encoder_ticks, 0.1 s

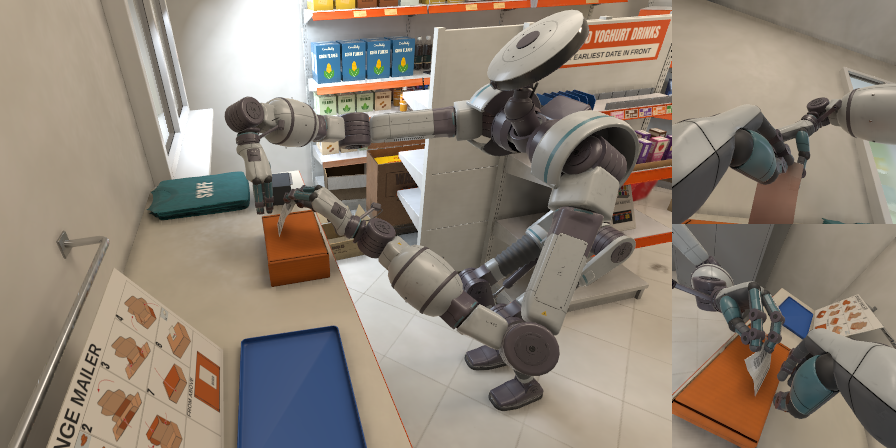R joints 118 22 -57 62 96 -90 -50, 896 -50 961, 0 -3 -100, 1 100 -3, 20, tips 22 38 153, 30 78 155, 6 78 154. L joints 71 32 -45 114 -51 -27 122, 816 -20 982, 71 -70 -13, -43 -27 -86, 0, tips 17 -57 150, 31 -60 153, 5 -69 155. Torso joints 278. Base. Camera 916 999 1509, -18 -84 -52, -97 23 -3
3387,2295,1399,2752,3142,1021,1477,20,22,38,153,30,78,155,6,78,154,2859,2412,1538,3345,1469,1736,3434,0,17,-57,150,31,-60,153,5,-69,155,278,0,0,2048

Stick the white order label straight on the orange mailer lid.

3387,2295,1399,2752,3142,1021,1477,20,22,38,154,30,78,155,6,78,154,2859,2409,1539,3343,1467,1733,3434,0,27,-84,137,29,-43,144,6,-56,148,278,0,0,2048
